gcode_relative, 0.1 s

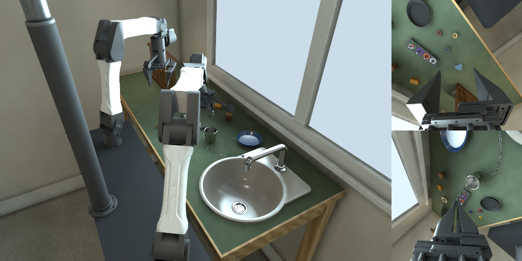R 424 142 990, 40 47 -79, -82 -21 -54, 3. L 317 419 1002, -1 0 -100, -79 61 1, 75. Camera -31 -626 1538, 36 72 -59, 89 -46 -2

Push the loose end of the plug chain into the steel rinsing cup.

T1 G91 G1 X0.5 Y0.8 Z0.2 A0.2 B-0.2 C0.1 S0.8
